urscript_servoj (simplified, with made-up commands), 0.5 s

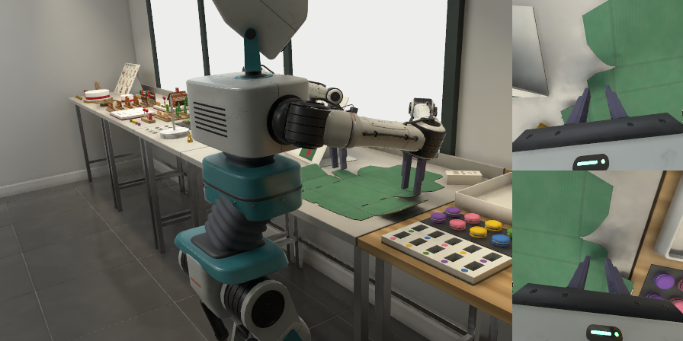R joints 75 17 -73 63 76 -90 43, 574 -97 40, 0 11 -99, 0 -99 -11, 36. L joints 98 33 -116 68 111 -69 29, 576 236 40, 0 -11 -99, -1 -99 11, 36. Torso joints 351. Base. Camera -600 -1045 582, 51 81 -30, 83 -55 -6
right: servoj([1.3082, 0.3053, -1.2796, 1.1052, 1.3340, -1.5681, 0.7575])
right: rq_move(183)
left: servoj([1.7047, 0.5749, -2.0264, 1.1791, 1.9308, -1.2108, 0.4978])
left: rq_move(183)
set_torso([0.351])
set_base([0.000, 0.000, 0.0000])

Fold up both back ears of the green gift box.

right: servoj([1.2340, 0.3758, -1.2264, 1.1366, 1.3712, -1.4797, 0.6956])
left: servoj([1.6225, 0.6324, -1.9647, 1.1370, 1.9940, -1.1695, 0.3778])
set_base([0.000, 0.000, -0.0002])
